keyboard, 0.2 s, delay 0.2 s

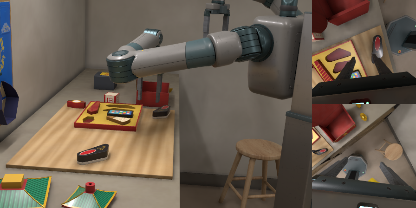R 299 224 2058, 0 100 0, 73 0 68, 128. L -7 459 1748, -1 100 0, 96 1 -27, 68. Base. Camera 545, 1 27 96, 100 -5 0

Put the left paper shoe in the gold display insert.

L> d14 f7 w1 e1
